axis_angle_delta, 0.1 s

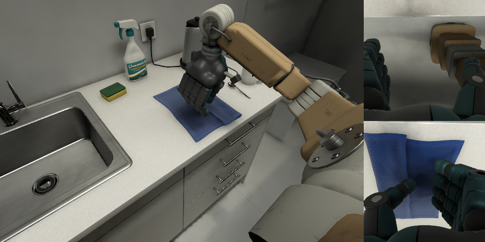R 475 -470 1001, 6 2 -100, 0 100 2, 35, tips 0 -32 180, 43 29 184, 14 29 184, -14 29 184, -43 29 184. L 284 337 1037, 0 0 -100, 0 -100 0, 156, tips 0 97 180, 43 -93 183, 14 -93 183, -14 -93 183, -43 -93 183. Camera 86 -53 1433, 56 -46 -68, -63 -77 0

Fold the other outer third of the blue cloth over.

right position: -3.7 3.5 -0.7; rotation: 0.62 0.78 0.00 3.1; gripper: 3.5; thumb: 0.0 -0.1 0.0; index: 0.0 0.0 -0.1; middle: 0.0 0.0 0.0; ring: 0.0 0.0 0.0; little: 0.0 0.0 0.0
left position: 0.0 0.0 0.0
